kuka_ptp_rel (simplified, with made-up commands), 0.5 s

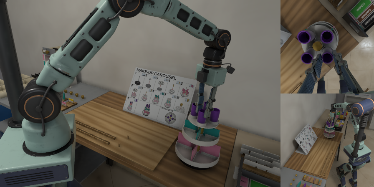R joints -1 35 5 78 -3 66 -7, 601 41 271, 1 0 -100, 23 -97 0, 32. Torso joints 368. Base. Camera 159 -562 639, 25 88 -40, 97 -26 5

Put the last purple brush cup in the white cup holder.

PTP_REL {A1 -0.02, A2 -0.07, A3 0.00, A4 0.05, A5 0.00, A6 0.00, A7 0.02}
GRIP(49.3)
